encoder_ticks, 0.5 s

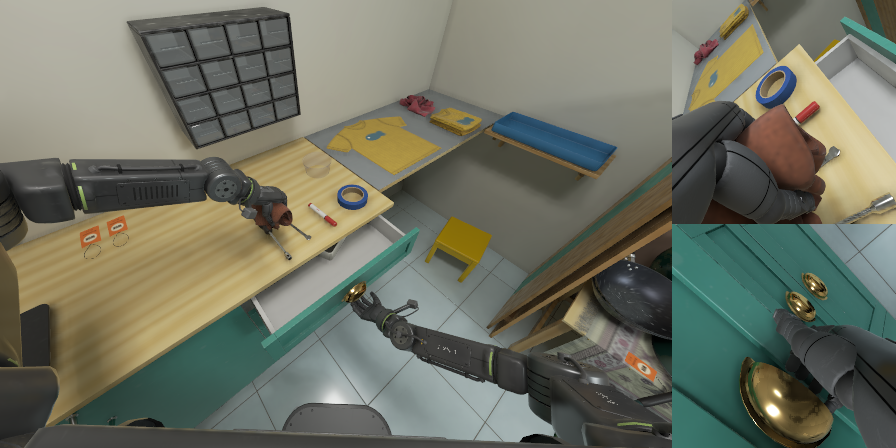R joints 25 34 -83 79 -79 -19 -54, 474 -58 796, 75 64 20, 15 13 -98, 0, tips 54 80 67, 19 67 88, 4 73 95, -11 66 89, -24 50 85. L joints 102 48 -122 98 90 -29 7, 562 170 1027, 0 0 -100, -73 68 0, 14, tips 14 -18 105, 18 -45 106, 3 -44 105, -11 -40 102, -24 -40 92. Torso joints 830. Base. Head 2 49. Camera 132 3 1498, 66 2 -75, 3 -100 0
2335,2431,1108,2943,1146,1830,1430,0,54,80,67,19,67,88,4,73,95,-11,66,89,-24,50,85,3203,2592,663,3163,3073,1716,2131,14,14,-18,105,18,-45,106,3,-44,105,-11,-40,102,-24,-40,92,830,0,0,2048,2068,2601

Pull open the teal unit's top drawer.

2333,2425,1105,2927,1110,1828,1467,0,54,80,67,19,66,88,4,73,95,-11,66,89,-27,60,90,3203,2592,664,3163,3074,1716,2130,0,13,-25,104,18,-42,105,3,-43,105,-11,-39,102,-23,-40,91,830,0,0,2048,2069,2601
